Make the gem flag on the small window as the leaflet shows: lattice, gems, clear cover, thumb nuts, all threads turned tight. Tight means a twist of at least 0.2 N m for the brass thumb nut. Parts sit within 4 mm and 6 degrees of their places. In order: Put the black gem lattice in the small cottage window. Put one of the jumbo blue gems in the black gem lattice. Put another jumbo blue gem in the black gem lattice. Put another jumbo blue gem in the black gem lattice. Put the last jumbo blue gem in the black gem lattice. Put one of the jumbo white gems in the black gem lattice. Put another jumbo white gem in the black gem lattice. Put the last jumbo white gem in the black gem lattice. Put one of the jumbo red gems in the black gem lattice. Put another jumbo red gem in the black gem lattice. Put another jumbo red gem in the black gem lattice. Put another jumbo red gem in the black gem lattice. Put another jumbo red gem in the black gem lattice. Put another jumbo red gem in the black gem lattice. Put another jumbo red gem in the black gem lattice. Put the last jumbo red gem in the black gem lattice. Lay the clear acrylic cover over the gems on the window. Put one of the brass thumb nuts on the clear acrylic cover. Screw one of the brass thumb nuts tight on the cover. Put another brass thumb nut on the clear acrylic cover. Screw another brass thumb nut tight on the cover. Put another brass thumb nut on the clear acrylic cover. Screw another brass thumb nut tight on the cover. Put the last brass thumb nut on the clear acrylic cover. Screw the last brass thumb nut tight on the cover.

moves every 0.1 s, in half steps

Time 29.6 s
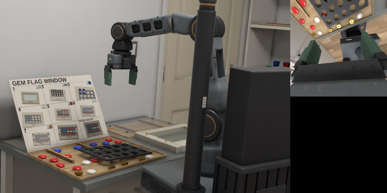C510 R480561668500600500586500551094e550502621

hold
B495500500
B482500498
B467500497
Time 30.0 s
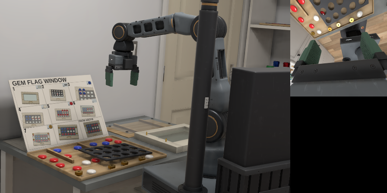C510 R483561665500600500586500551094e552502618

B455500495
B451500495
B455500495
B466500496
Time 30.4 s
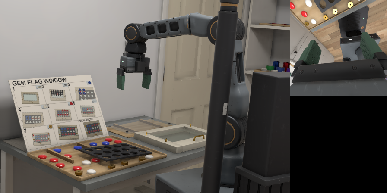C510 R494561649500600500587500550094e562502602

B481500497
B496500495
B503500486
B505500472
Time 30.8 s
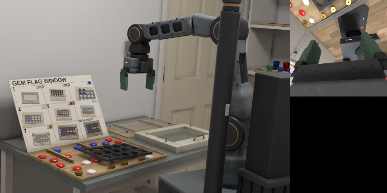C510 R497561650500600500588500548094e565502599

B506500457
R501500503 B507500445
B509500436
R502500501 B510499429
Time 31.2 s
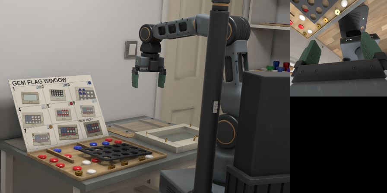C510 R509561666500600500595500532094e567502604

R502500501 B511499425
B511499424
B511499426
B510499429
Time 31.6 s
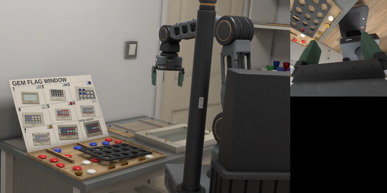C510 R529561685500600500599500510094e571502611

B509500434
B508500444
B507500455
B505500468
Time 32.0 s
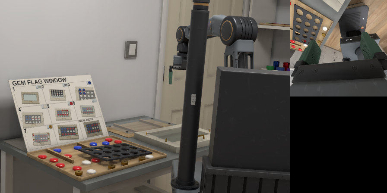C510 R545561695500600500600500494094e575502616

B503500481
B501500495
R497500498 B502500509
B504500521
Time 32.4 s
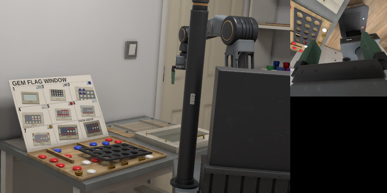C510 R545561695500600500600500494094e576502617

B507500533
B509500543
B512501553
B514501561
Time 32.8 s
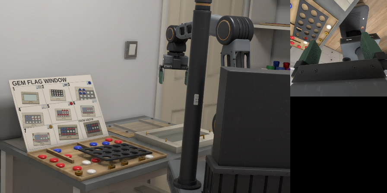C510 R531561694500600500600500508094e573502620

R497500501 B515501567
B516501571
B518501577
B518501580
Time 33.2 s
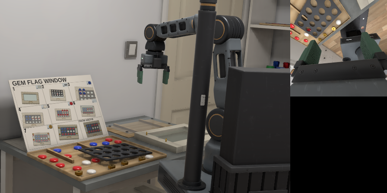C510 R509561688500600500596500529094e566502625

B518501580
B518501578
B517501576
B516501571
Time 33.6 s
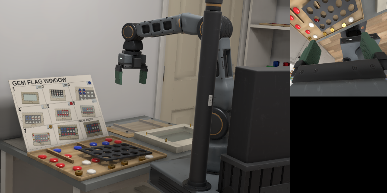C510 R488561677500600500587500550094e558502629

B515501564
B513501556
B511501548
B508501536
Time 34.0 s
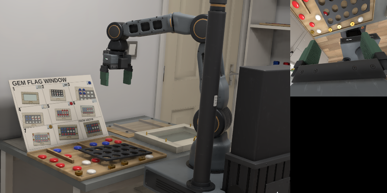C510 R475561666500600500577500563094e552502630

R502500501 B506500526
B503500514
R502500504
hold
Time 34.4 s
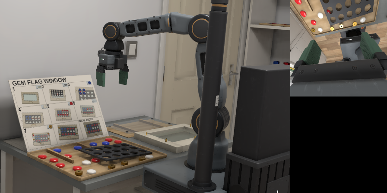C510 R473561664500600500575500566094e550502630

R500500500
hold
hold
hold
R502510501493510500488
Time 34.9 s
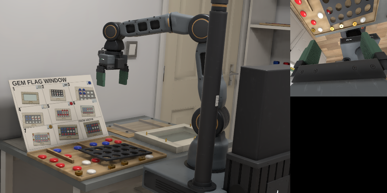C510 R473561664500600500575500566094e550502630

R503524502486520500500
R504538505478532500500
R504544505474540500500
R506548506469544499500
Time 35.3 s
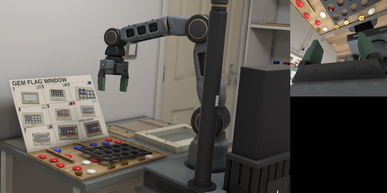C510 R474568665498599486588509548082e548503632

R504550505468546501500
R504550505468546501500
R503548507468544501500
R503548507468546501500
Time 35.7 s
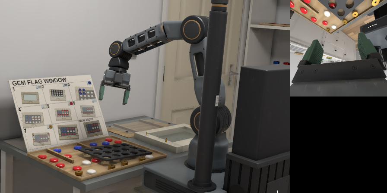C510 R474579666489593465598516513082e545504637

R503550507468546501500
R503548507468546501500
R502548508468544501500
R503548509469544499500
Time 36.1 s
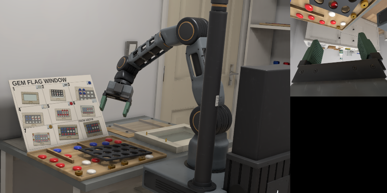C510 R475590667474582450596515475082e542506643

R502550511469544499500
R502558511469544499500
R502566511471544500500
R504572512476538501500
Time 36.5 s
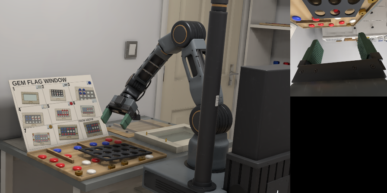C510 R475602670456570444582505443082e538510651

R506574513483528501500
R504562512490516501500
R503546507496506499500
R501524503
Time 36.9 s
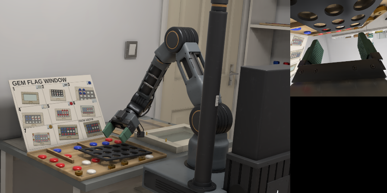C510 R476615672448564444573500432082e533515660

R502508501500500500500
hold
hold
R503512502502500501500
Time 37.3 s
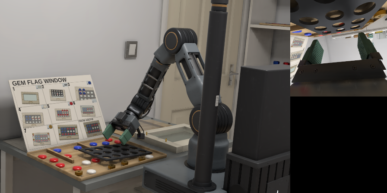C510 R476616672448564444573500432082e533516661

R508526503
R509534504503500499500
R505532503
R503530502
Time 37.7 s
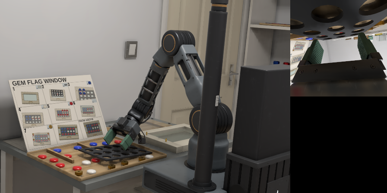C510 R478622673448565445573501432082e531519664

R502526501
R501516498
hold
R500500500
